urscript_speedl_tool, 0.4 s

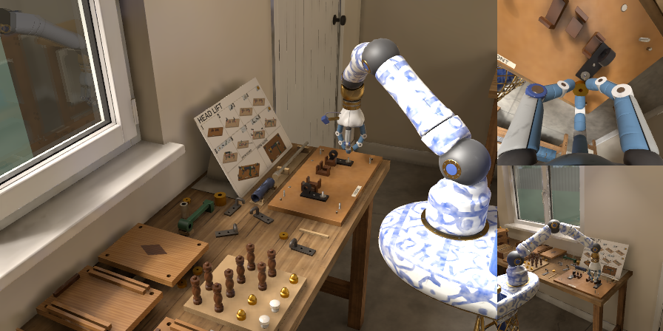R 309 805 1593, 0 100 0, 33 0 94, 19, tips 0 -17 145, 16 9 146, -15 8 145. Base. Camera 893, -2 47 88, 100 5 0

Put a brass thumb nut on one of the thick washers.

speedl(in_tool([-0.008, 0.026, 0.033, -0.01, 0.01, 0.11]), a=5)
rq_move(248)
set_thumb([0.000, 0.000, 0.000])
set_index([0.000, 0.000, 0.000])
set_middle([0.001, 0.003, 0.000])
set_base([0.000, 0.000, 0.000])
